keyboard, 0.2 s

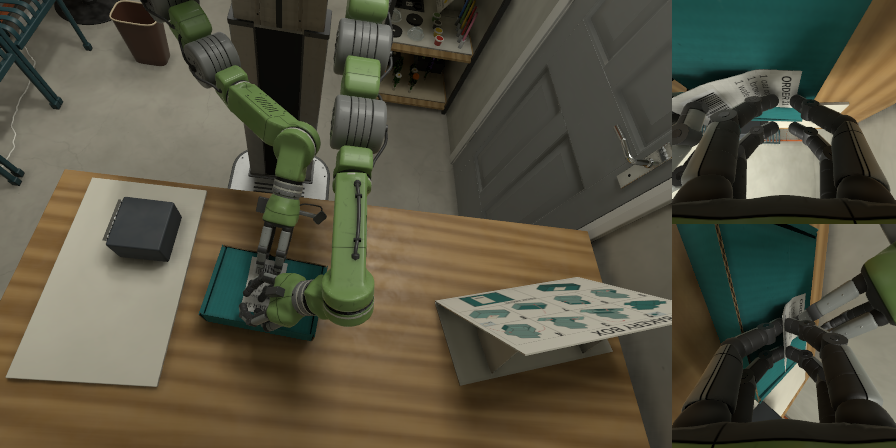R -42 712 246, -16 61 -77, -9 -79 -61, 0, tips 19 -4 146, 18 6 146, -18 7 146, -18 -4 146. L -70 716 164, -64 76 11, -17 0 -99, 11, tips 18 13 146, 18 -14 146, -18 -14 146, -18 14 146. Base. Camera 1637, 12 89 44, 99 -13 0

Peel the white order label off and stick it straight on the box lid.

L> f3 w1
